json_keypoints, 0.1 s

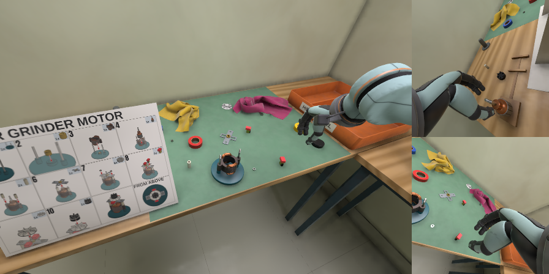R 478 -310 202, 0 0 -100, 99 -13 0, 22, tips 12 22 104, 20 57 105, 5 57 105. L 527 576 121, 0 -1 -100, -95 32 0, 37, tips 13 -14 105, 20 -64 105, 6 -64 105. Base. Camera 174 -8 507, 72 -8 -69, -10 -99 2
{"right": {"points": [478.6, -310.3, 321.8, 457.2, -307.7, 201.8, 499.1, -313.2, 201.7], "thumb": [12.3, 21.9, 104.2], "index": [20.0, 56.8, 105.3], "middle": [4.8, 56.6, 105.3]}, "left": {"points": [527.8, 576.3, 240.8, 500.3, 584.7, 120.9, 554.6, 566.5, 120.8], "thumb": [13.0, -14.3, 104.7], "index": [20.0, -64.2, 105.3], "middle": [5.7, -64.1, 104.8]}, "base": [0.0, 0.0, 0.000]}

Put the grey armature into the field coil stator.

{"right": {"points": [478.4, -310.4, 321.9, 457.0, -307.6, 202.0, 498.9, -313.1, 201.8], "thumb": [12.5, 21.2, 104.2]}, "left": {"points": [528.6, 577.0, 215.4, 501.0, 585.7, 95.4, 555.8, 567.3, 95.4], "thumb": [13.1, -13.9, 104.7], "index": [20.0, -64.1, 105.4], "middle": [5.2, -64.5, 105.0]}, "base": [-0.1, -0.2, 0.000]}
